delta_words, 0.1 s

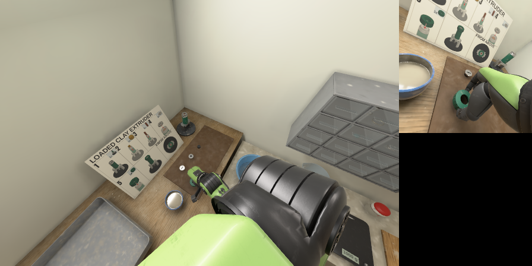R -28 720 242, 0 100 0, -58 0 81, 26, tips 15 17 124, 15 73 125, 6 44 65, -10 41 58. Base. Head -38 52. Camera 754, 0 78 62, 100 0 0

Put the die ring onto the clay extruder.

R up 27 away 2 tipaway 0 close 15t501516497i502485497m500501497r500501498 B500500500
